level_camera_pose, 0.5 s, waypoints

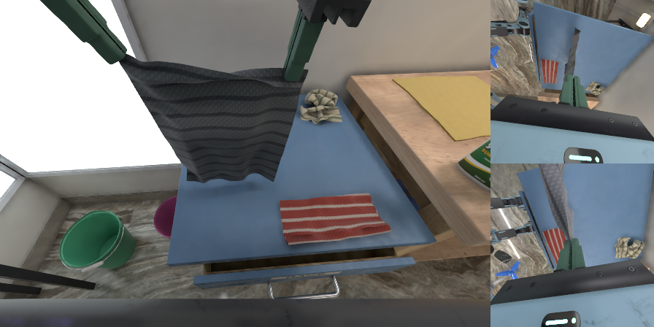R 65 124 261, -11 99 9, -8 -10 99, 2. L -156 91 241, 33 94 12, -9 -10 99, 1. Base. Head 0 52. Camera 573, 0 79 62, 100 0 0
R516531315489599509492490599002 L461523310533594512491490599001 B500500500 E500500

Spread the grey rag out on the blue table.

R516531315489599509492490599004 L461523310533594512491491599000
